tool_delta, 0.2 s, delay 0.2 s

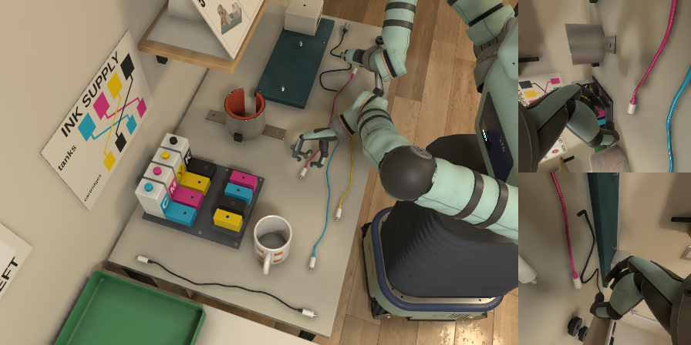R 285 886 893, 31 71 63, -89 0 45, 13, tips 14 21 90, 14 57 91, 5 37 62. L 111 886 536, -30 70 -64, 90 0 -43, 13, tips 14 -21 91, 14 -57 91, 5 -37 62. Base. Camera 1739, 0 87 50, 100 0 0

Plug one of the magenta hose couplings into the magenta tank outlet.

R515500516499500499501t500500500i500500500m500500500 L516499515501501501501t500500500i500500500m500500500
